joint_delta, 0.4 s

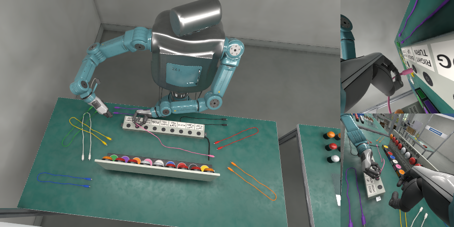R joints -2 61 19 105 96 -82 -28, 372 -397 194, -17 20 -97, 76 65 0, 9, tips 17 30 106, 18 64 108, 6 44 74. L joints 43 -4 -84 77 11 -17 -43, 397 -259 89, 76 -48 -44, 51 86 -5, 0, tips 18 -41 107, 20 -50 107, 7 -45 62. Torso joints 354. Base. Camera 844 -34 1293, -42 -1 -91, -10 99 3

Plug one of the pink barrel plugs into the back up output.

R503501497497501500499499t500500500i500500500m500499500 L492497497476495518498500t503478484i505520484m500500501
